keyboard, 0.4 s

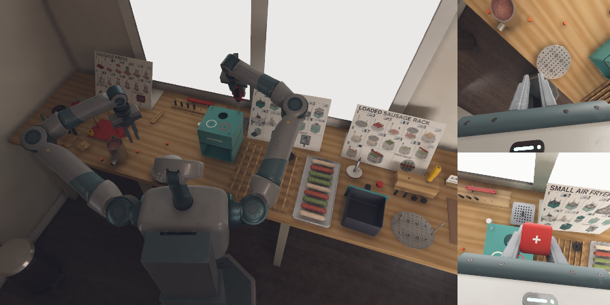R 8 1085 1247, 13 93 36, 94 0 -33, 42. L -489 1128 1001, 0 100 0, 85 0 53, 21. Base. Camera 1446, -3 78 62, 100 4 0

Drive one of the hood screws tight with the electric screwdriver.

R> a1 f5 x10
